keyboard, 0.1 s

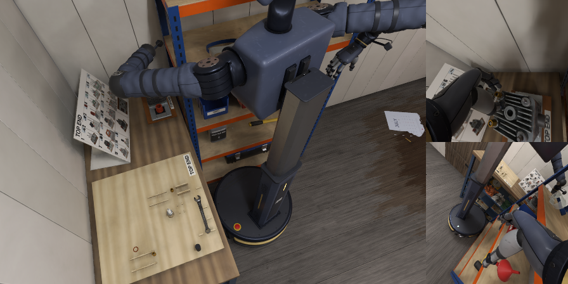R 570 893 963, 0 100 0, -88 0 -47, 96, tips 15 -12 123, 21 106 124, 4 106 125, -13 107 122, -28 104 102. L -391 944 1040, 1 100 1, 84 0 -54, 30, tips 15 -24 124, 24 -69 126, 6 -69 125, -10 -41 66, -21 -39 59. Base. Camera 1135, -3 83 55, 100 4 0

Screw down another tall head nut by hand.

L> q11
